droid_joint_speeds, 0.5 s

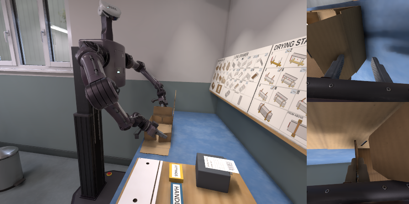R joints 52 45 -123 110 47 -43 60, 437 -79 47, 79 30 -54, -34 94 2, 2. L joints 39 85 -78 103 -26 28 100, 397 282 85, 23 -71 -67, 22 71 -67, 57. Torso joints 778. Base. Camera 496 -876 437, -16 96 -22, 98 17 3

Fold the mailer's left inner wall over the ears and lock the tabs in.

[0.01, 0.01, 0.00, 0.01, -0.01, 0.00, 0.00, 1.00, 0.22, -0.11, -0.25, 0.29, 0.10, -0.60, 0.12, 0.51, -0.003, 0.000, 0.000, 0.000]
